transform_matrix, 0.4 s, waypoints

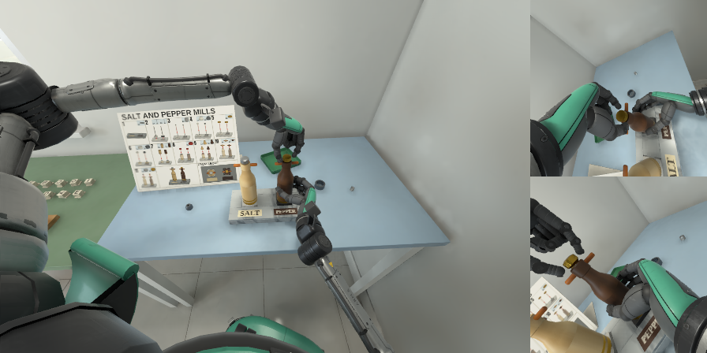R 498 118 112, 49 86 -14, 87 -49 0, 47, tips 15 13 124, 21 75 125, 4 76 125, -12 75 121, -28 90 109. L 500 124 225, 0 0 -100, -75 67 0, 18, tips 15 -24 125, 15 -70 126, 7 -43 73, -10 -41 64, -22 -39 58. Base. Head 21 40. Camera 112 31 531, 66 28 -70, 36 -93 -3
right matrix: 0.069 0.871 0.486 0.498 0.125 -0.491 0.862 0.118 0.990 0.001 -0.143 0.112; gripper: 0.047; thumb: 0.015 0.013 0.124; index: 0.021 0.075 0.125; middle: 0.004 0.076 0.125; ring: -0.012 0.075 0.121; little: -0.028 0.090 0.109
left matrix: -0.665 -0.746 -0.001 0.500 -0.746 0.665 0.003 0.124 -0.001 0.003 -1.000 0.225; gripper: 0.018; thumb: 0.015 -0.024 0.125; index: 0.015 -0.070 0.126; middle: 0.007 -0.043 0.073; ring: -0.010 -0.041 0.064; little: -0.022 -0.039 0.058
base: 0.000 0.000 0.000
head: 0.373 0.701

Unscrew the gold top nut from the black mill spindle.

right matrix: 0.072 0.871 0.487 0.498 0.128 -0.492 0.861 0.117 0.989 0.001 -0.147 0.112; gripper: 0.032; thumb: 0.016 0.031 0.122; index: 0.021 0.065 0.124; middle: 0.004 0.070 0.124; ring: -0.012 0.073 0.121
left matrix: -0.999 -0.047 -0.002 0.500 -0.047 0.999 0.001 0.123 0.002 0.001 -1.000 0.225; index: 0.015 -0.070 0.125; middle: 0.007 -0.043 0.074; ring: -0.010 -0.040 0.066; little: -0.021 -0.039 0.059
base: 0.000 0.000 -0.001
head: 0.361 0.698
